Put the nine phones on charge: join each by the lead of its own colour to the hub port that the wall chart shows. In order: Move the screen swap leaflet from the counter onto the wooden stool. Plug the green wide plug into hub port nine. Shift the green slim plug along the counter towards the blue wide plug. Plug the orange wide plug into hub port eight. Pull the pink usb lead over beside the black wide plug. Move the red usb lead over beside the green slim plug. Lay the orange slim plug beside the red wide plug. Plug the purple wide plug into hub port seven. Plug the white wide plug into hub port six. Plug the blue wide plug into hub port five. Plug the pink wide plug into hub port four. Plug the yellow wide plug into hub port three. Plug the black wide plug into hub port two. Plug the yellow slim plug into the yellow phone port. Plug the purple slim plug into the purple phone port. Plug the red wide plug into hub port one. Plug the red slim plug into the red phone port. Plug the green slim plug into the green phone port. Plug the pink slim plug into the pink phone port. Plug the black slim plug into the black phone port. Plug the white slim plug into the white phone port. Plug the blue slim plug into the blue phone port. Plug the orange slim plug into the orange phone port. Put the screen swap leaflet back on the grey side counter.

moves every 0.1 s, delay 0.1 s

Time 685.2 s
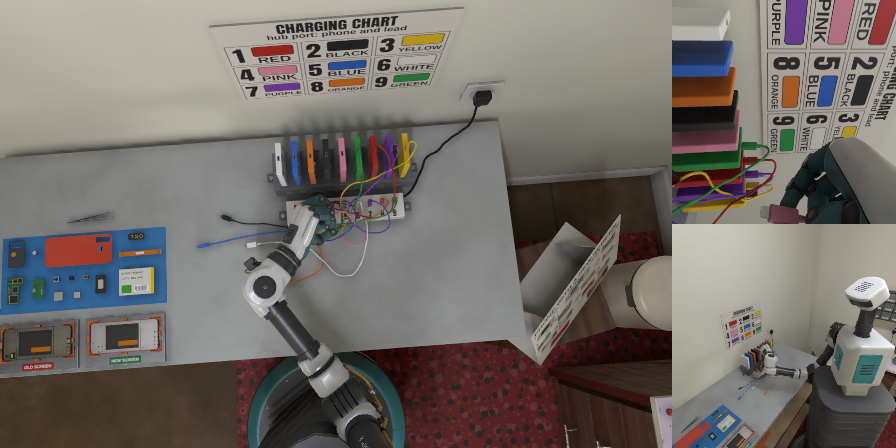C580 R499765301582550528493459591000t513535606i519556608m507545562r490543556l478542551e505770202

R505492553505501501500
R509493556505501501500
R517500549503501501500
R521507537499500501500
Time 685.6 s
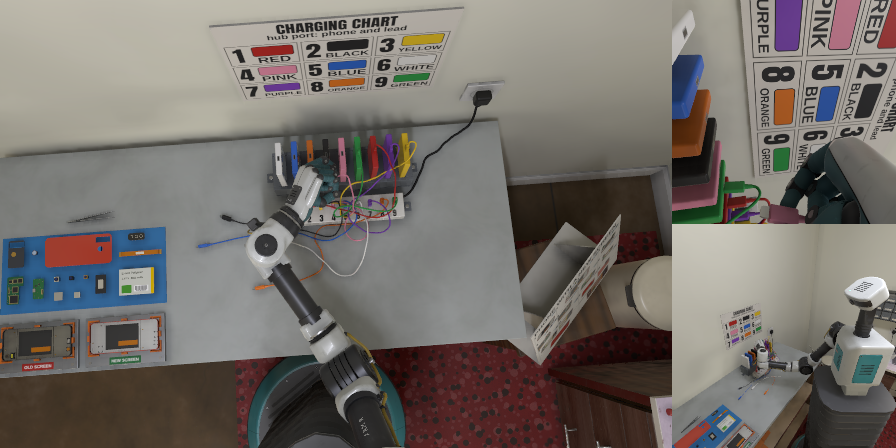C580 R501762322582549529496454589000t513535606i519556608m507545562r490543556l478542551e504762220

R514513526491500500500
R504515519485499499500
R498513513486499499500
R498510508489500500500
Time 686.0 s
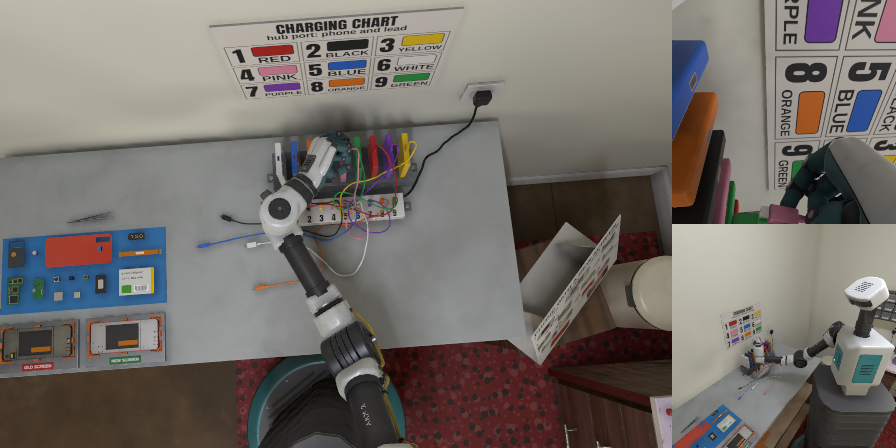C580 R508767335582552523496464593000t513535606i519556608m507545562r490543556l478542551e504755230

R499506504494500500500
hold
hold
hold
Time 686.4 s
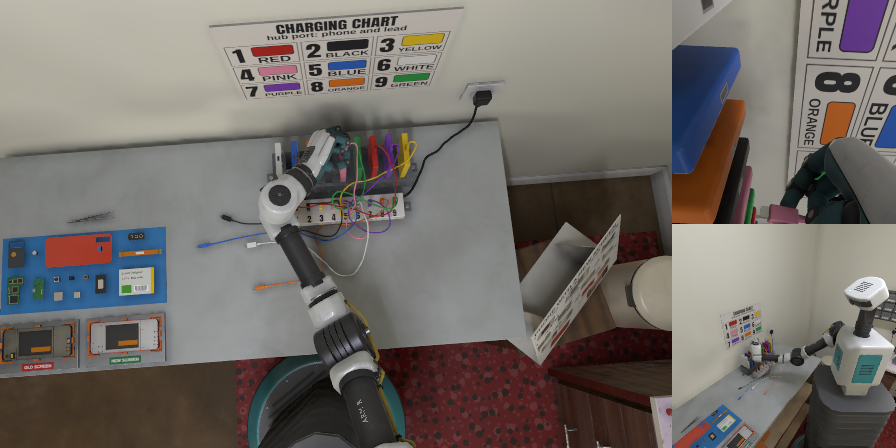C580 R507770337583553518496474596000t513535606i519556608m507545562r490543556l478542551e502751233

hold
hold
hold
R500499498t503512493i503488493
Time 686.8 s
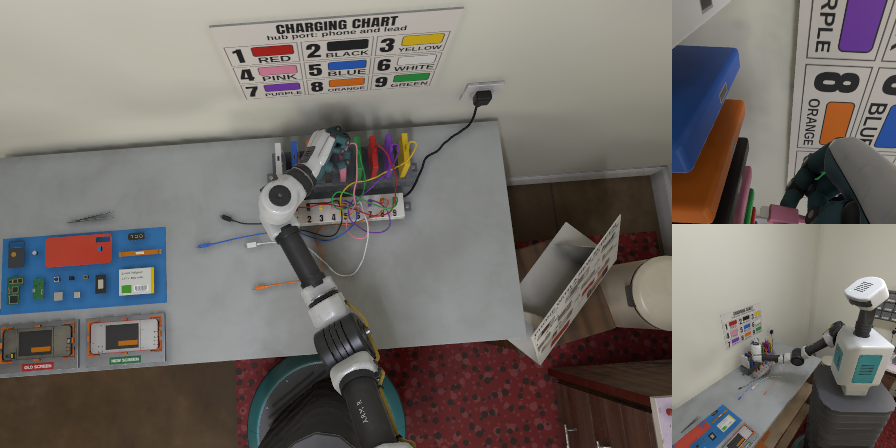C580 R507770337583553518496474596000t513535606i519556608m507545562r490543556l478542551e502752233

hold
hold
hold
R497502499499499493500
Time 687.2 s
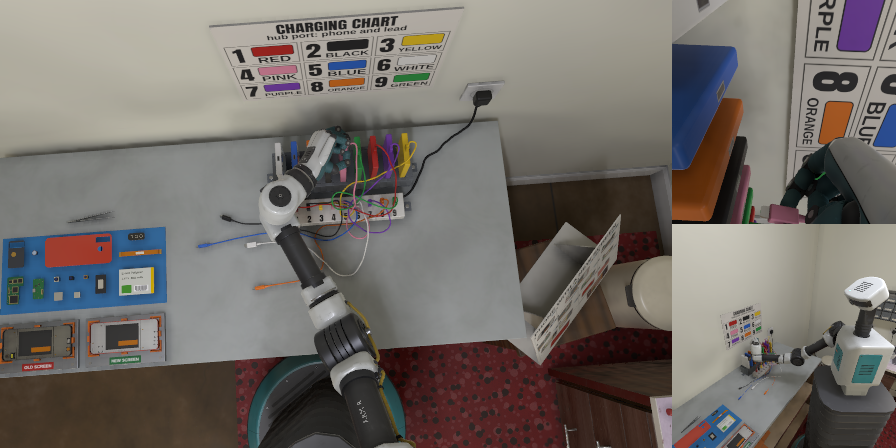C580 R507769337583553518496474596000t514536605i518556608m507545562r490543556l478542551e502752233

R495503500497499486500
R494504500496499481500
R495504500496499480500
R496505500497499484500
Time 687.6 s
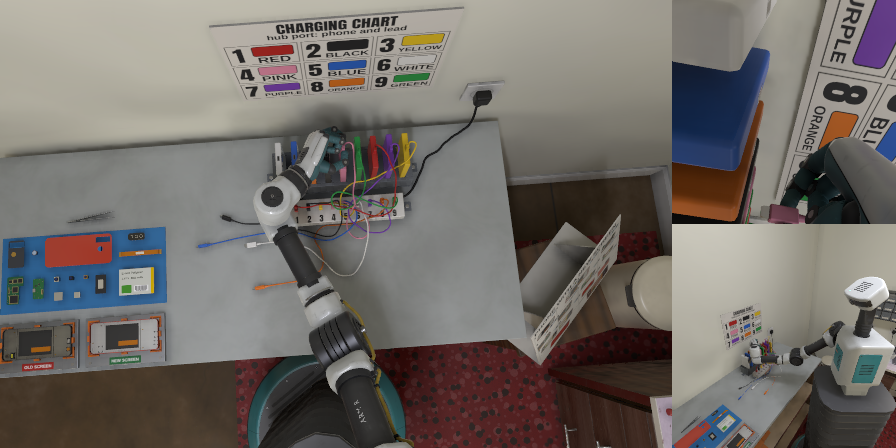C580 R506770337590540517491478597000t514536605i519556608m507545562r490543556l478542551e499750234

R497504500498499492500
R499503499499500497500
hold
hold
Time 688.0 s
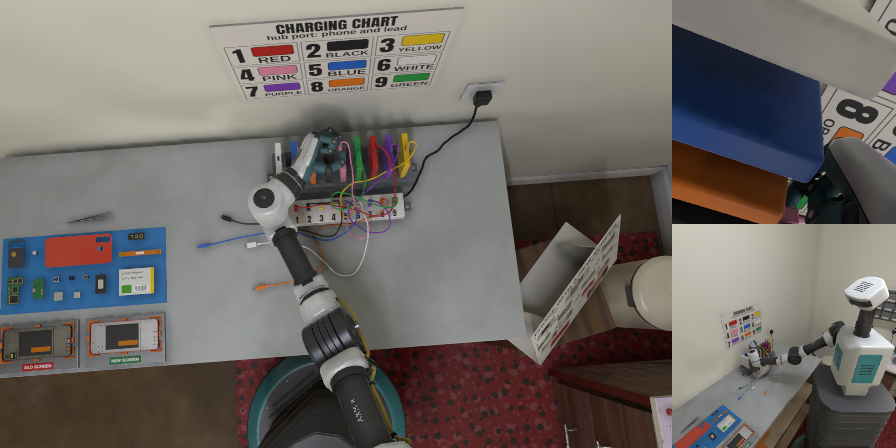C580 R505771338595526517487484598000t514536605i519556608m507545562r490543556l478542551e496747236

hold
Rt504518490i504483489m500500501
R500501499t504520488i504480487
R500502499
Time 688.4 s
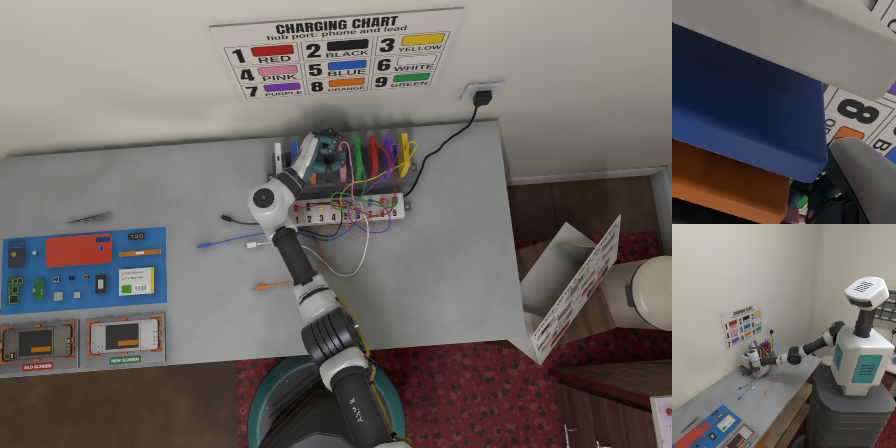C580 R505771338595526517487484598000t513536605i519556608m507545563r490543556l478542551e496747236

R500503499
R500503498499499500500t507519489m500500499
R501504497498498500500
R501504497497498500500
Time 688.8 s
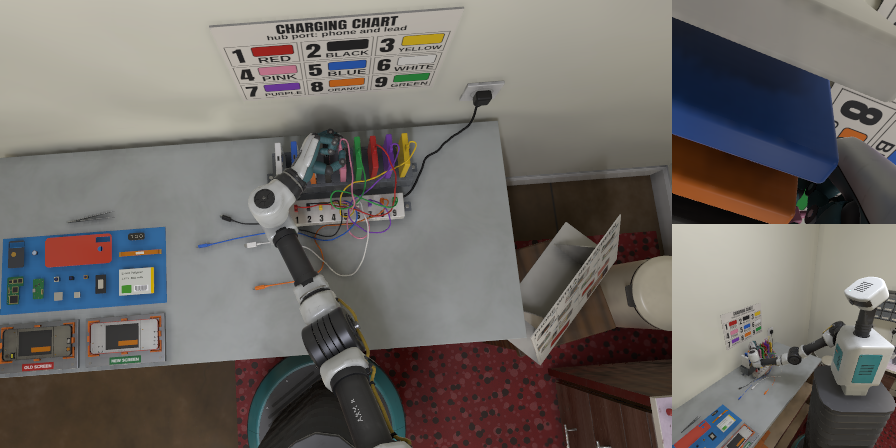C580 R505772338595526517486485598000t510538603i519555608m507545563r490543556l478542551e496747236

R501506496498498500500
R500506497498498500500
R500506497498498500500
Rt510517491i504480485
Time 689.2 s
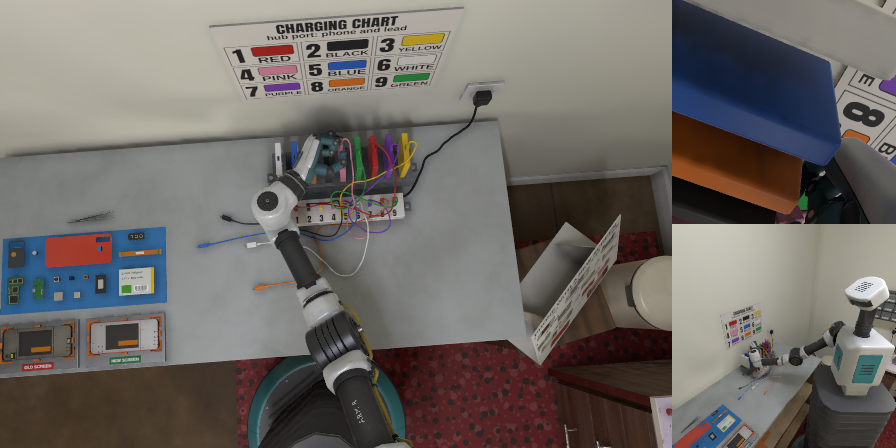C580 R506772337594527519484487598000t509539603i519556609m507545562r490543556l478542551e498749234

hold
hold
R500502497t509514494i503482487
R500498498t509513495i503484488
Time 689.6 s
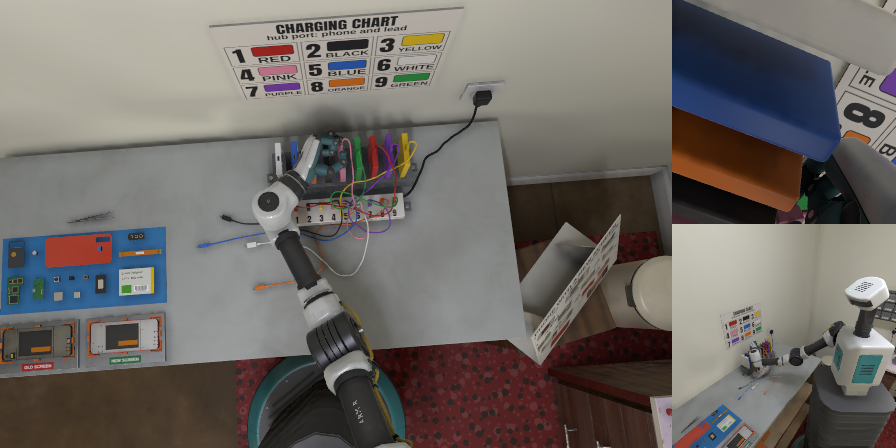C580 R506772337594527520483488598000t510538603i519556609m507545562r490543556l478542551e498750234

R500496500502502499500t509512495i503485489
R499496502505504499500t508512495i502486490
R499497502504503500500t507512495
hold
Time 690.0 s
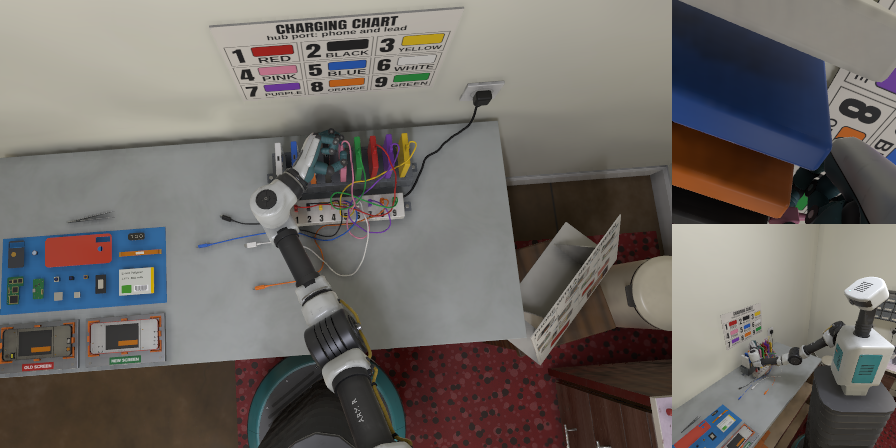C580 R506771338595526517486484598000t514536605i519556609m507545562r490543556l478542551e497748235

R500500499i502486491
Ri502487491
hold
Rt504512495
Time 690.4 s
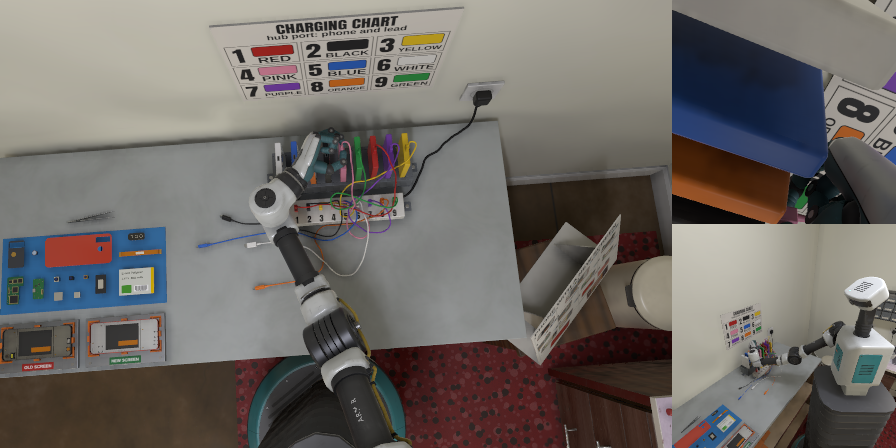C580 R506771338595526517487484598000t515536605i519556609m507545562r490543556l478542551e497747236

Rt504514493i503485489
R499501499t505519489i504481485
R499502498t504520488i504480484
R499503498
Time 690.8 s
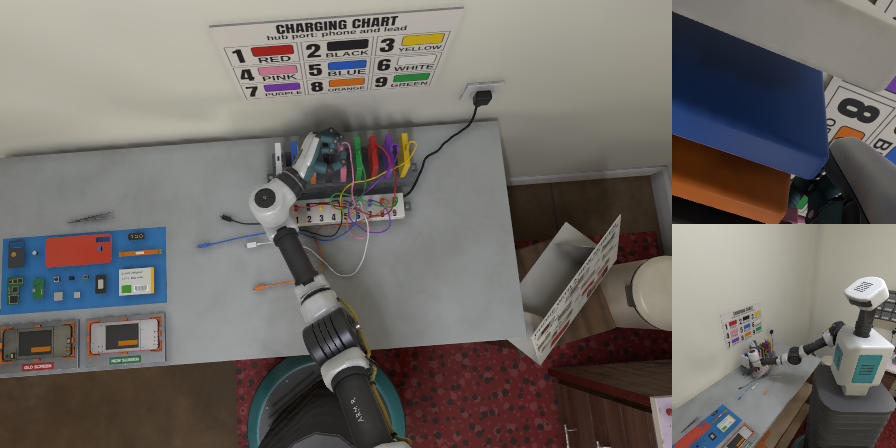C580 R506771338595526517487484598000t515536605i519556608m507545562r490543556l478542551e497747236

R500504499t505520489
R500504498499500500500
R500505497498500500500
R500506496497498500500
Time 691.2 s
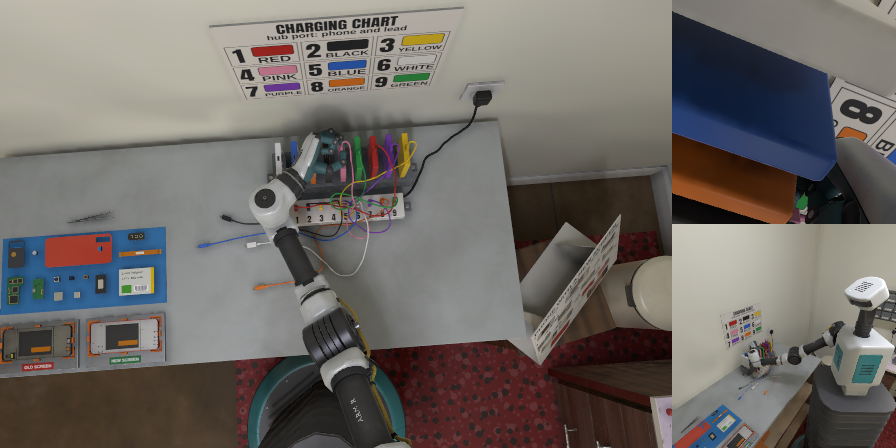C580 R506772338595526517487484598000t513537604i519556608m507545562r490543556l478542551e497747236

R501507496497498499500
R501508496498498499500
R500508497
R499508497498499500500
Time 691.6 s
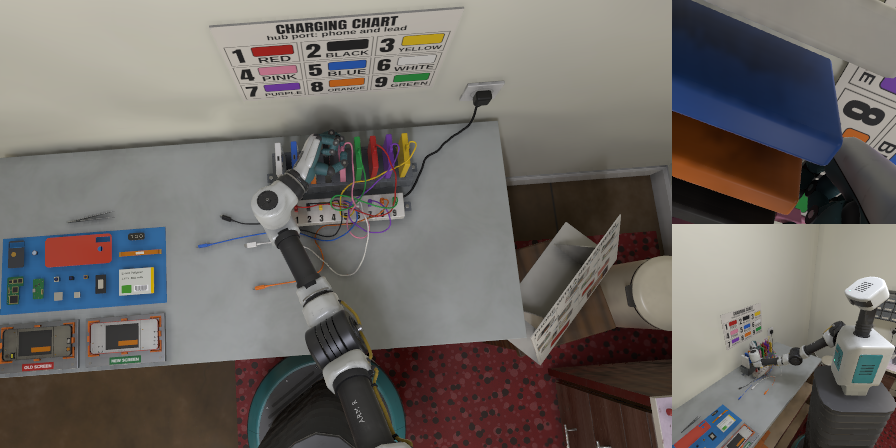C580 R506772337595526519485486598000t513537604i519556608m507545562r490543556l478542551e498749235

hold
hold
R499503497
R499500497t507516492i504482487
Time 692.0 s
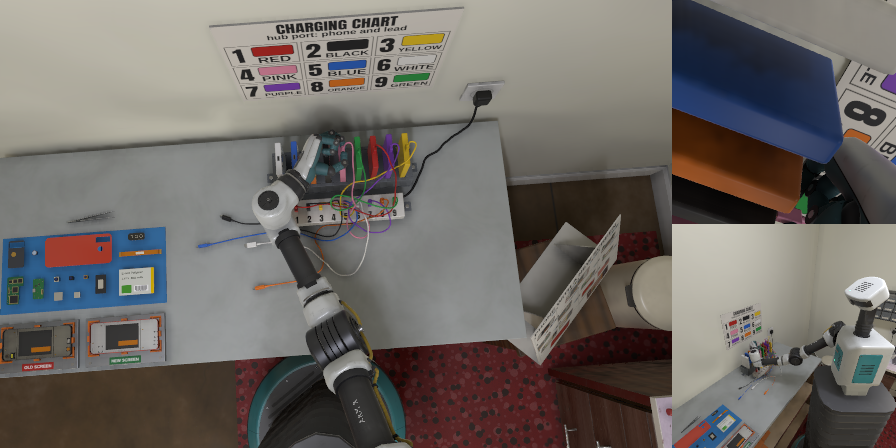C580 R506772337595527519484487598000t512537604i519556608m507545562r490543556l478542551e498749234

R497498498501501499500t507515493i503483488
R496497500504503499500t506514494i503484489
R496497500t505513494i503485490
Rt505513494i503486490
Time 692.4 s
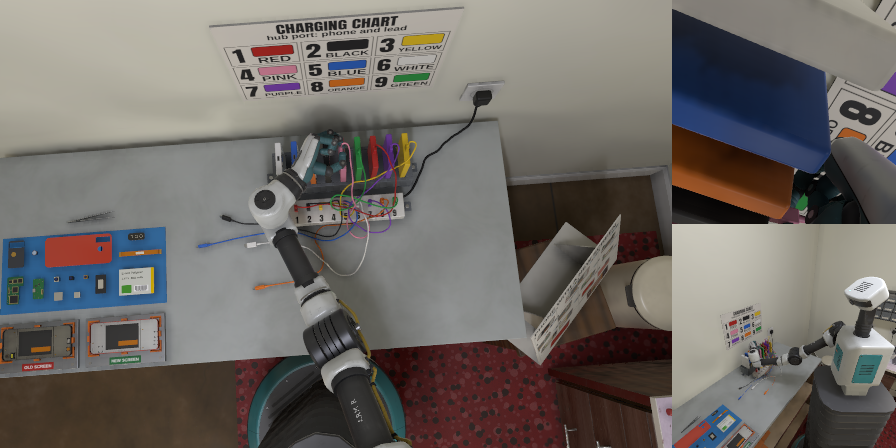C580 R505771337595526517487485598000t514536605i519556608m507545562r490543556l478542551e497748235

R500500499
Ri503487491
Rt504513494
hold
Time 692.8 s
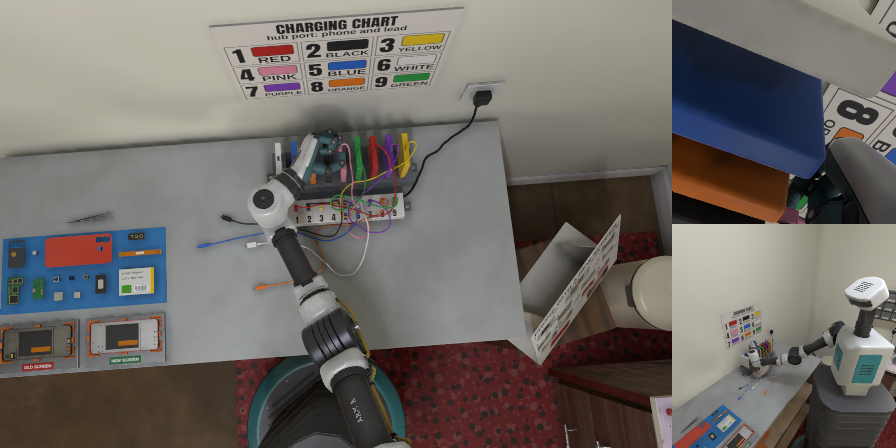C580 R505771337595526517487485598000t515535605i518556608m507545562r490543556l478542551e496747235

hold
Rt503512494
Rt504515493i504485490
R500501499t505520489i505481486m500500501
R500503499t505521488i505480485
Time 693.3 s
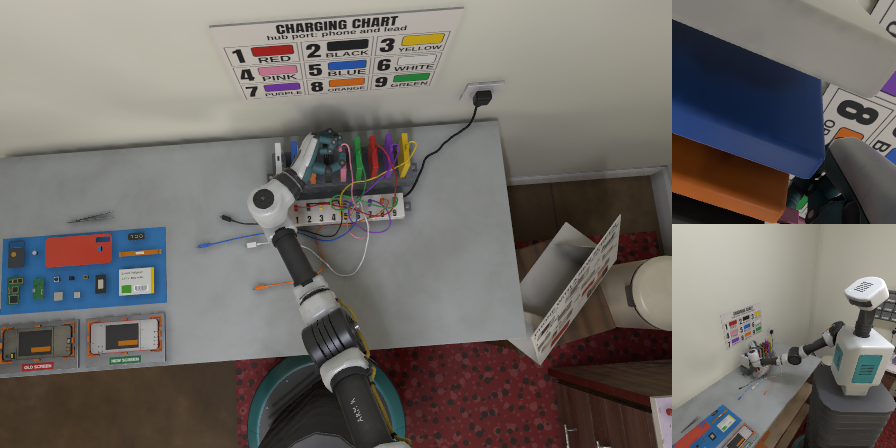C580 R505771338595526517487485598000t515535605i519556608m507545562r490543556l478542551e496747235

R500503499
R499503499
R500504498499499501500
R500505497498499501500
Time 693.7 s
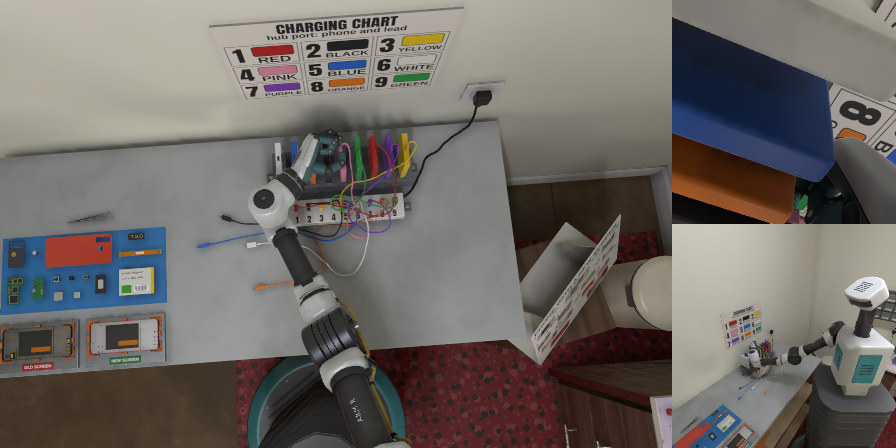C580 R505772338595526517487484598000t514536605i519556608m507545563r490543556l478542551e496747236

R501506496498498500500
R500507496498498500500
R500508496498498500500
hold
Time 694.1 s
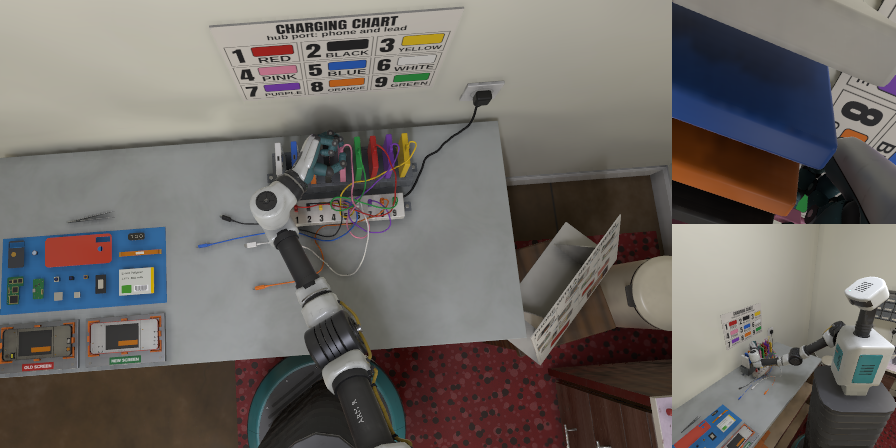C580 R505772337595527519485486598000t513536605i518556608m507545563r490543556l478542551e498749234

R500508497498499499500
hold
hold
hold
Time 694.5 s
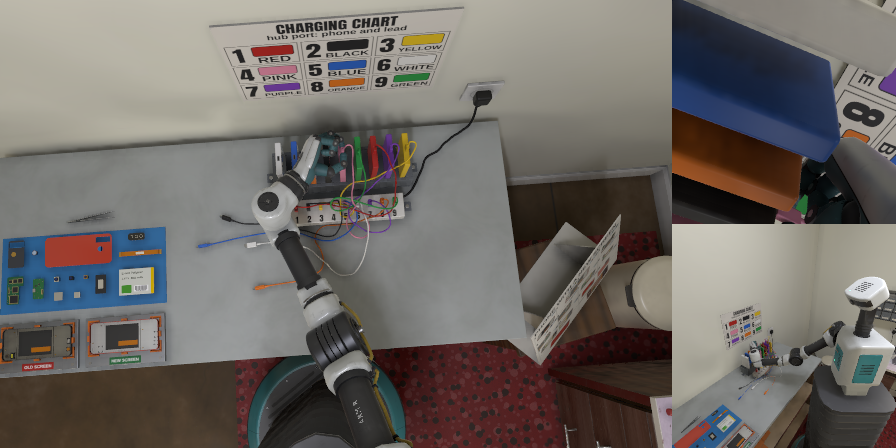C580 R506772337594527519484487598000t513536605i518556608m507545563r490543556l478542551e498750234

R498503498t505517491i504481486m500500499
R498499498t505515493i504483488
R498496498t505514493i504484489
R500494498499500500500t505514494i503485490
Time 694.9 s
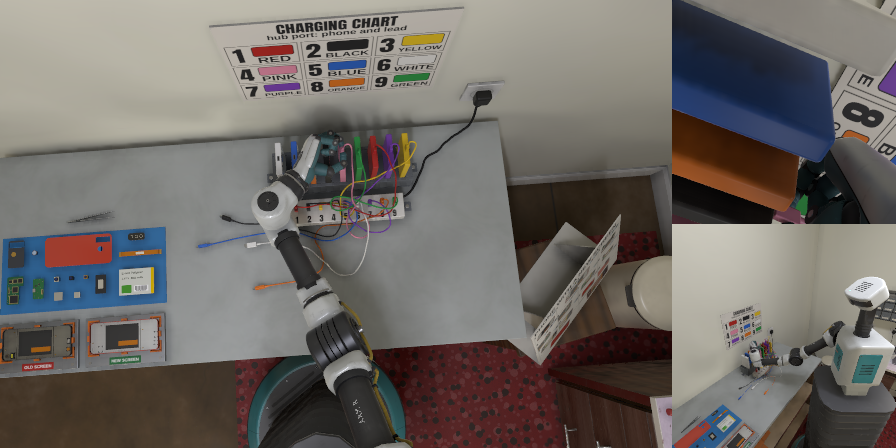C580 R505772337594527519484488598000t514536605i519556608m507545563r490543556l478542551e498750234

R501494499499500503500t504513494i503486490
R502495499497500508500
R503496499495501513500i503487491
R504496500493501516500t503513494
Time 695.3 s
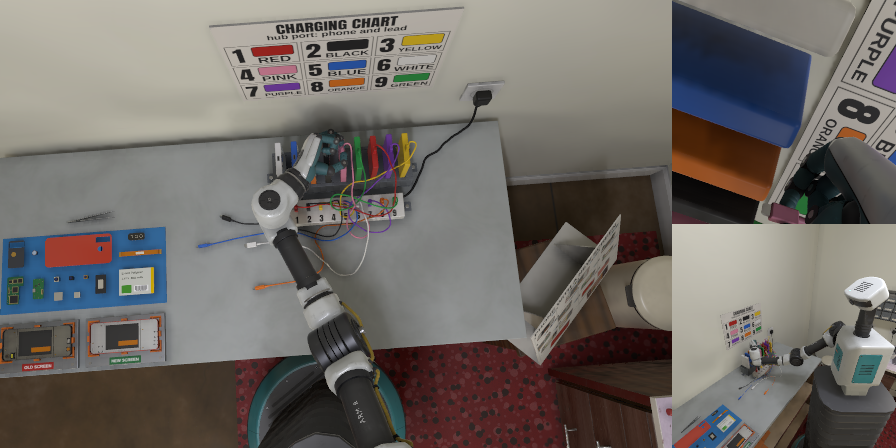C580 R506770337593533518484489598000t514535606i519556608m507545562r490543556l478542551e499751233

R503497500493501515500
R503498499495501512500
R501499499498501507500t504512494
hold
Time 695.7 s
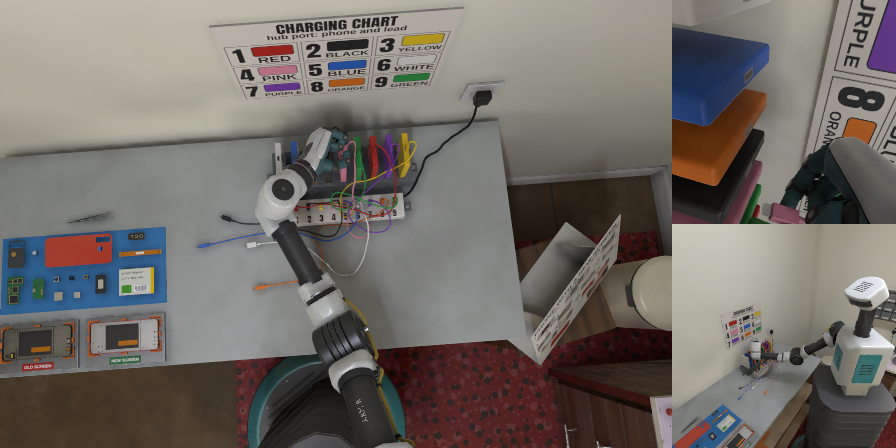C580 R507770337584553513487495599000t514535606i519556608m507545562r490543556l478542551e501750234

R499500499500500500500
hold
hold
R501503499504500500500
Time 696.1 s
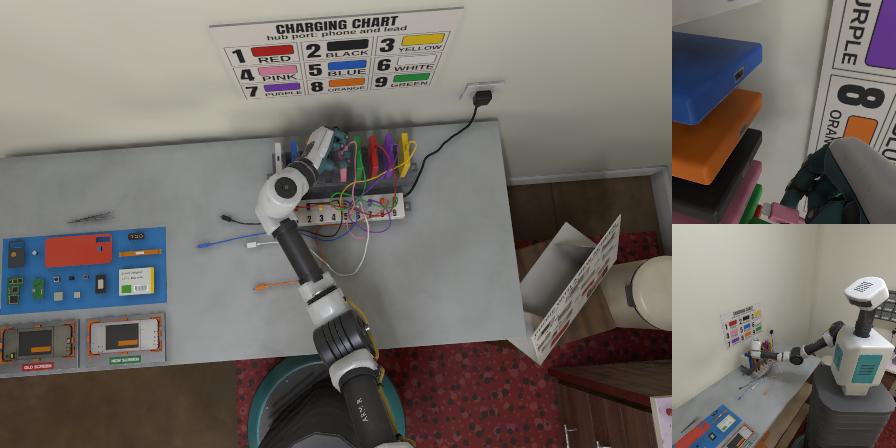C580 R507770337583554513488495599000t514535605i519556608m507545562r490543556l478542551e501750235

R502505500507500501500
R502506500507500501500
R501504500506500500500
R501504499
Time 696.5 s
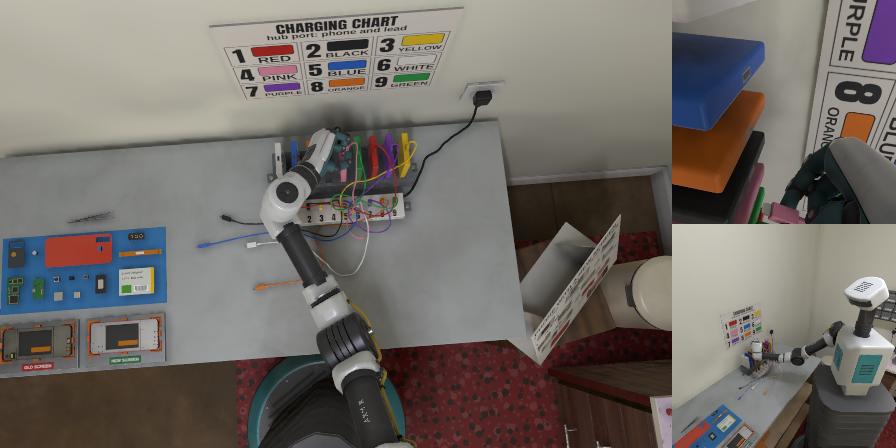C580 R508771338582554517488487598000t514535605i519556608m507545562r490543556l478542551e503752233

R500504499
R500504499
R500503499
R500503499
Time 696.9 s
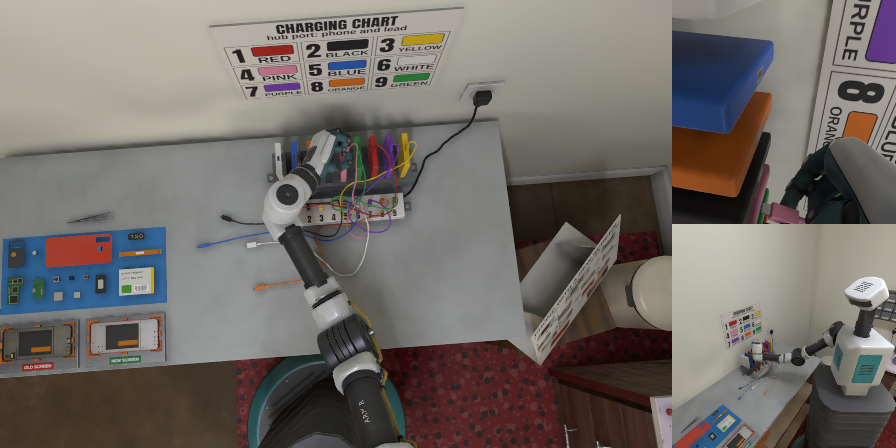C580 R508773338583553518488485598000t514535605i519556608m507545562r490543556l478542551e503752233

hold
hold
hold
R499500499501500500500
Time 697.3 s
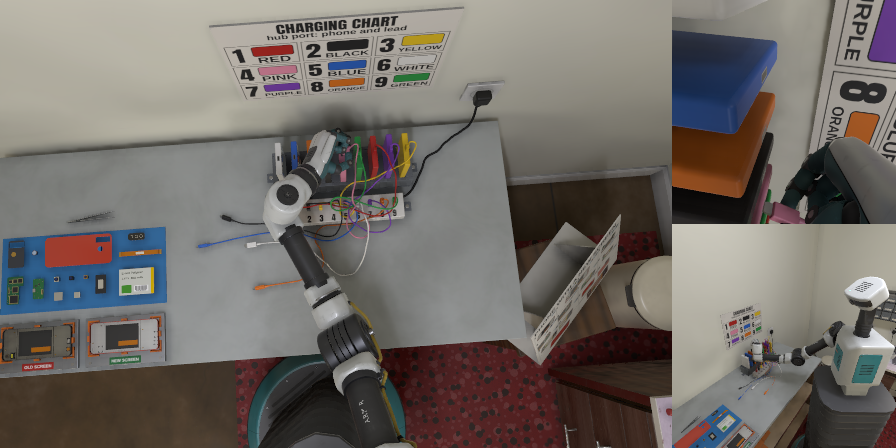C580 R508773338583553518488485598000t514535605i519556608m507545562r490543556l478542551e503752233

R499499498
R499499498
R498499498
hold
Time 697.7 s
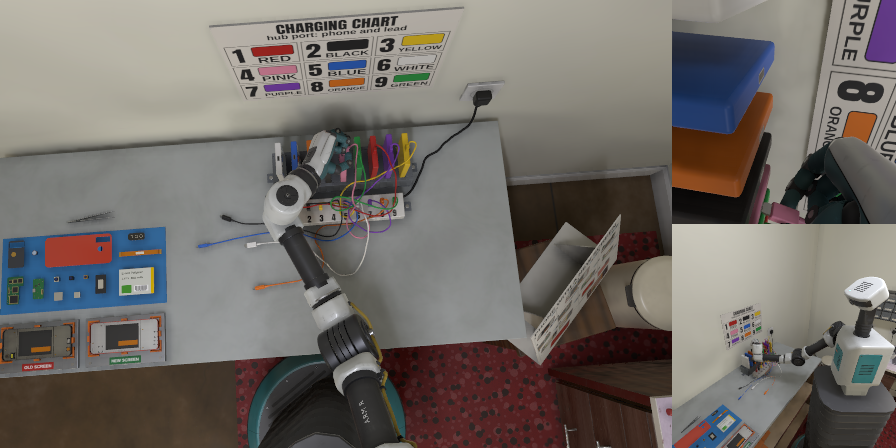C580 R508773338583553519488485598000t514535605i519556608m507545562r490543556l478542551e503753232

R499501499
R500502499t502512494i503487492
R500502499
R500502499
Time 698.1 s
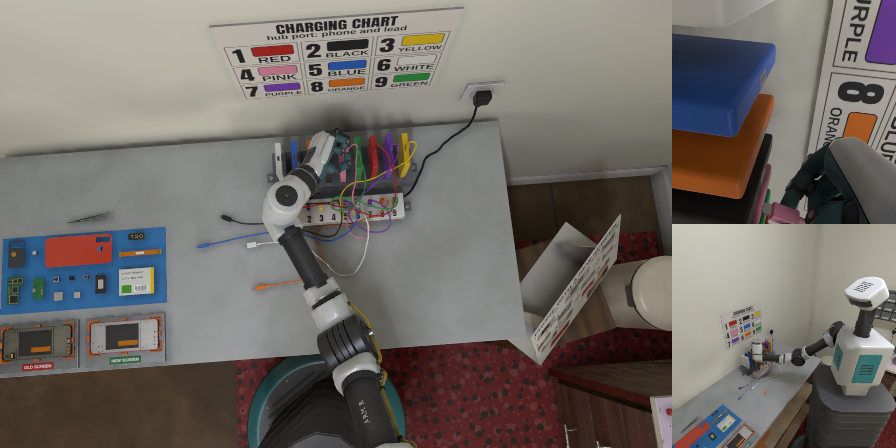C580 R508773337583553519488485598000t514535605i519556608m507545562r490543556l478542551e503753232

R499502499
R499502499
hold
hold
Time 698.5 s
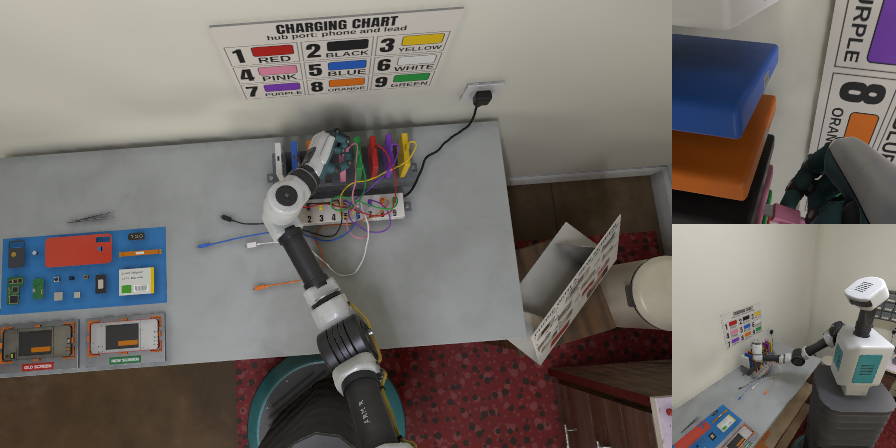C580 R508774338583553519488485598000t513535605i519556608m507545562r490543556l478542551e503752232

hold
R499502498
hold
R498502498
R497502499
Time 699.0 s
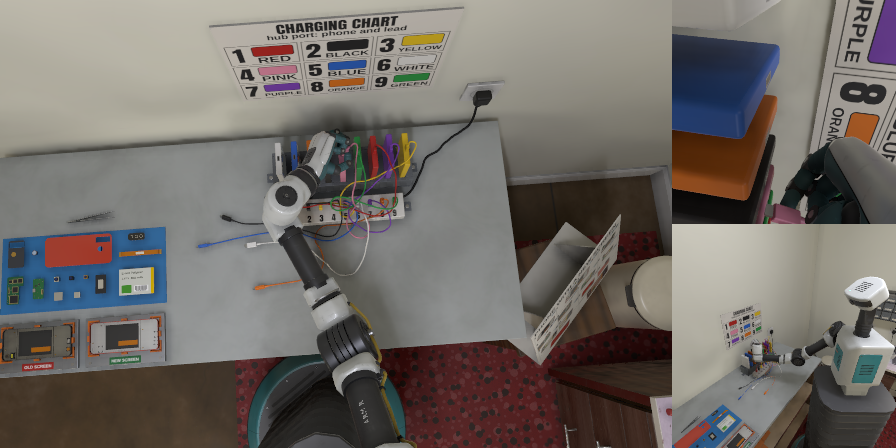C580 R507774337583553519488485598000t513536605i519556608m507545562r490543556l478542551e503753232

R496502499
R496503498
hold
R497503498
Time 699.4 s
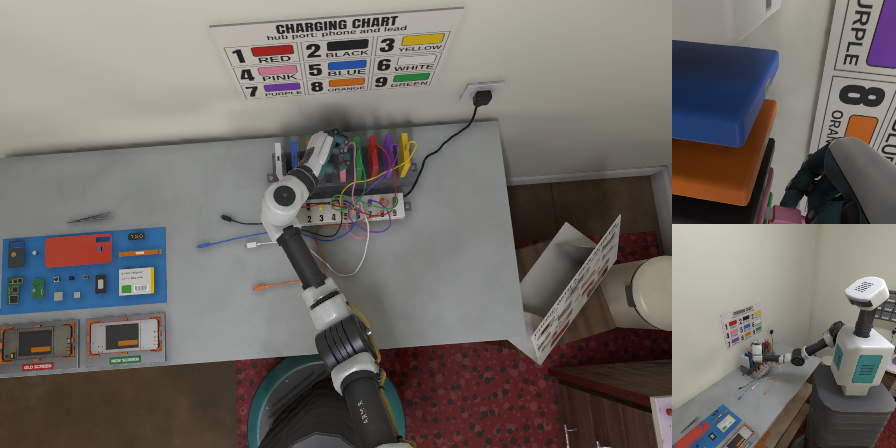C580 R507774337583553519488484598000t512536605i519556608m507545562r490543556l478542551e502752233

hold
hold
hold
R498504498501498500500t507517491i504482488m500500501
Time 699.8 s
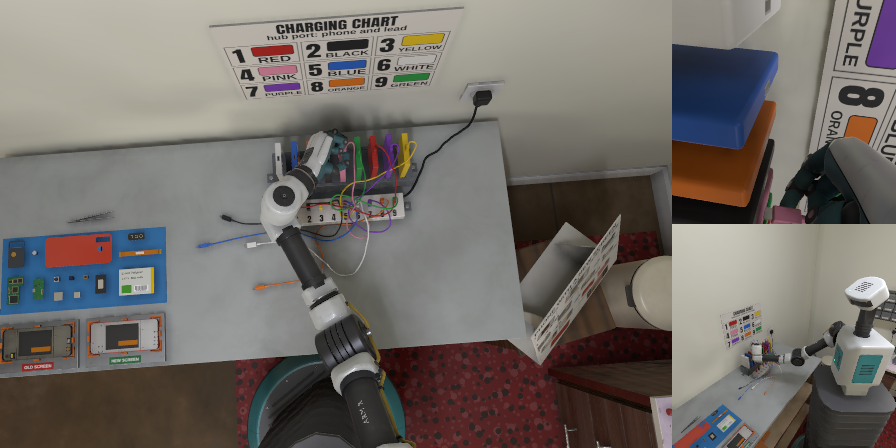C580 R506774337583553519488484598000t512536605i519556608m507545562r490543556l478542551e502752232

R498504497503497501500t507521487i505479484
R498504496504499501500t507522487
R497504497504501500500i505478483
R497504497504503500500
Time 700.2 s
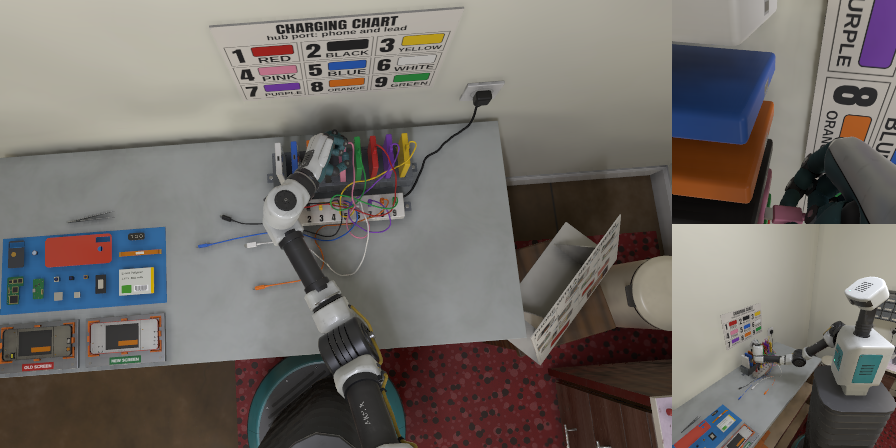C580 R506774337582553523487480597000t511538604i519556608m507545563r490543556l478542551e504754231

R498504497503504500500
Rt509519489m500500499
R499504497500499500500
R499504497500498500500
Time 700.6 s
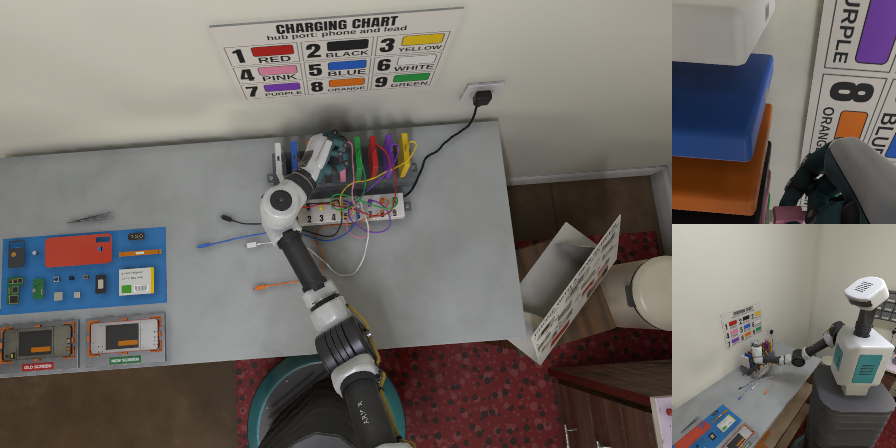C580 R506774337583552521490476597000t510538603i519556608m507545563r490543556l478542551e502753231

hold
R498505498
hold
hold
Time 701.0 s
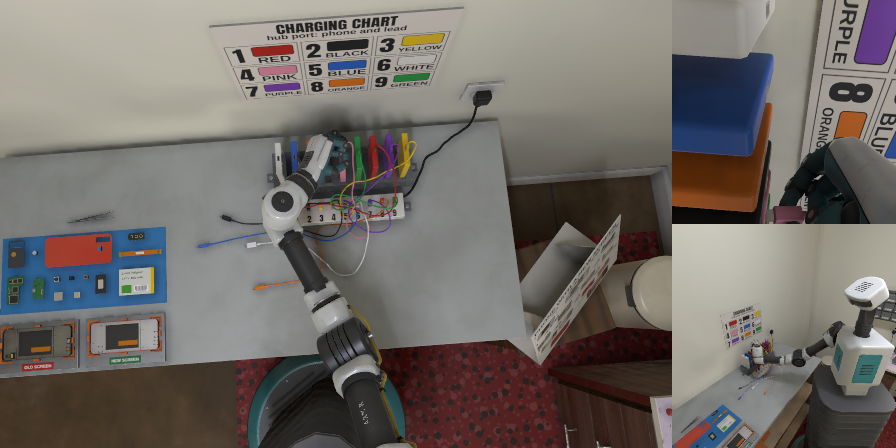C580 R506774337582552523489476596000t511538603i519556608m507545562r490543556l478542551e503754231

hold
R498504498502497500500
R498504498505496500500
R499504498506498500500
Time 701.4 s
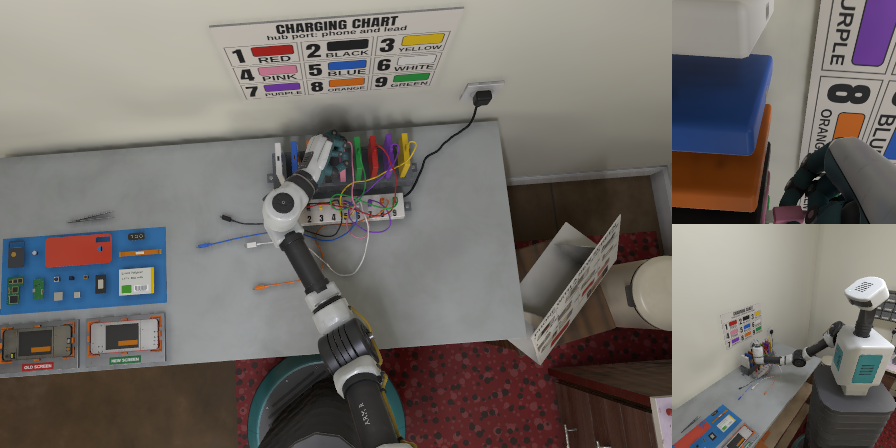C580 R506774337582552526487473596000t511538603i519556608m507545562r490543556l478542551e503754231

R499504498506501500500
R499504498505504500500t510519490i505477482
R498504498504504500500
hold
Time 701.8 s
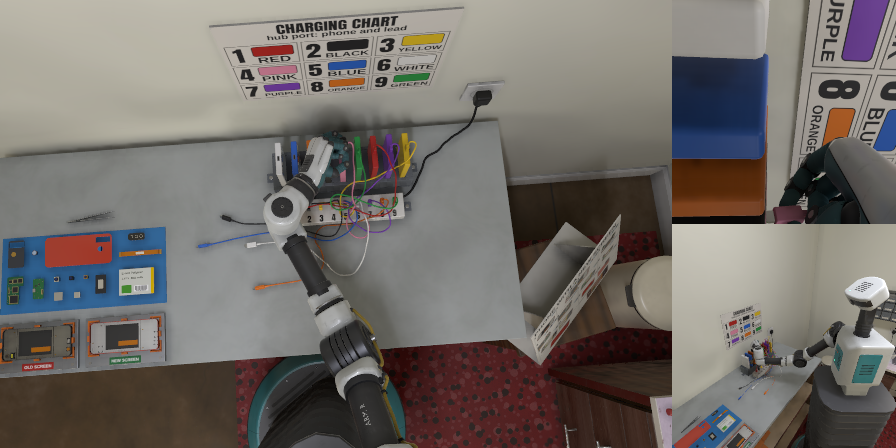C580 R506774337582550527490466593000t510539603i519556608m507545562r490543556l478542551e504755230

R498504499501499500500
R499504499500498500500
hold
R498504499500499500500
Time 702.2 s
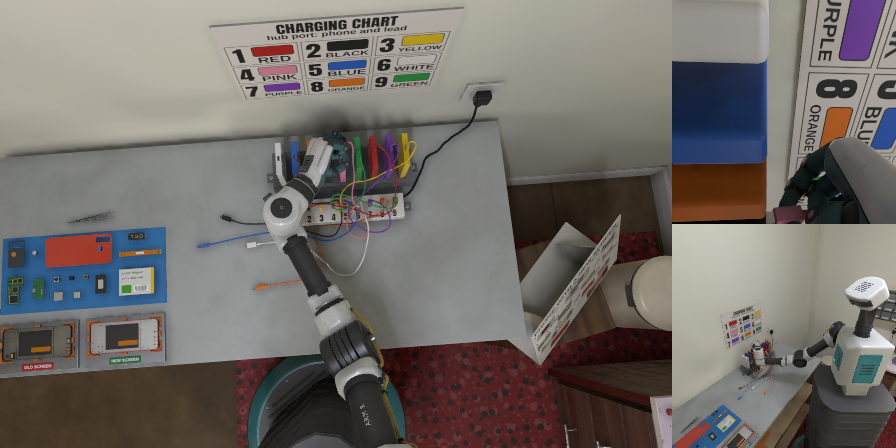C580 R506774337582549529489464593000t510539603i519556608m507545562r490543556l478542551e504755230

hold
hold
hold
R499503498
R499502499t511519491i505478482
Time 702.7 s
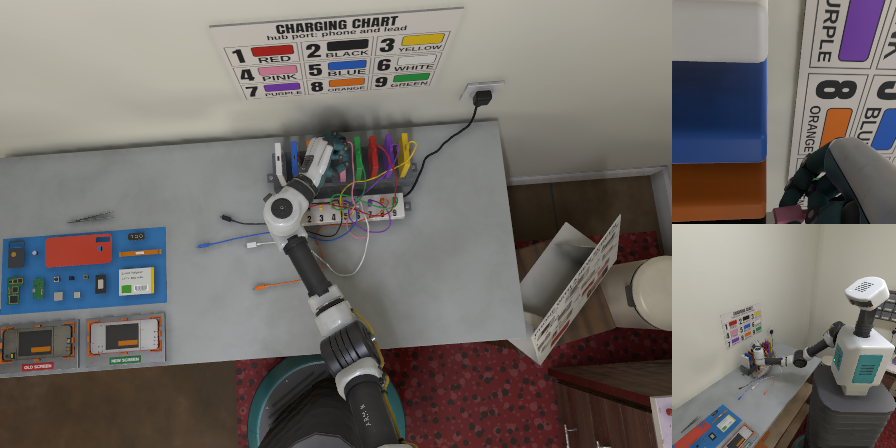C580 R506774338582549529489464593000t510539603i519556608m507545562r490543556l478542551e504755229

R499501499
hold
R499501499
hold
